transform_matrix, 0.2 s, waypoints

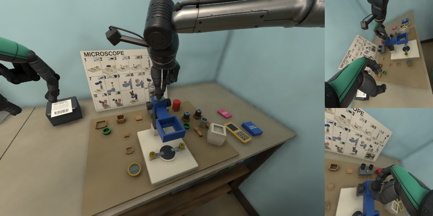R 534 -113 233, -1 -2 -100, 92 -40 0, 35, tips 15 22 124, 24 72 125, 6 71 125, -10 40 63, -21 39 56. L 430 163 297, 0 1 -100, -66 75 0, 39, tips 15 -20 124, 24 -73 126, 6 -74 126, -10 -40 66, -22 -39 59. Base. Head -14 26. Camera 182 -23 441, 76 -22 -61, -24 -97 5
right matrix: 0.400 0.916 -0.006 0.534 0.916 -0.400 -0.016 -0.113 -0.017 0.001 -1.000 0.233; gripper: 0.035; thumb: 0.015 0.022 0.124; index: 0.024 0.072 0.125; middle: 0.006 0.071 0.125; ring: -0.010 0.040 0.063; little: -0.021 0.039 0.056
left matrix: -0.751 -0.661 0.003 0.430 -0.661 0.751 0.008 0.163 -0.008 0.003 -1.000 0.297; gripper: 0.039; thumb: 0.015 -0.020 0.124; index: 0.024 -0.073 0.126; middle: 0.006 -0.074 0.126; ring: -0.010 -0.040 0.066; little: -0.022 -0.039 0.059
base: 0.000 0.000 0.000
head: -0.250 0.452

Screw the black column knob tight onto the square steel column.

right matrix: -0.069 0.998 -0.001 0.535 0.998 0.069 -0.008 -0.114 -0.008 -0.002 -1.000 0.233; middle: 0.006 0.072 0.125; ring: -0.010 0.040 0.065; little: -0.021 0.038 0.058
left matrix: -0.751 -0.661 0.004 0.430 -0.661 0.751 0.008 0.163 -0.008 0.004 -1.000 0.297; thumb: 0.016 -0.020 0.124; little: -0.021 -0.039 0.059
head: -0.249 0.453
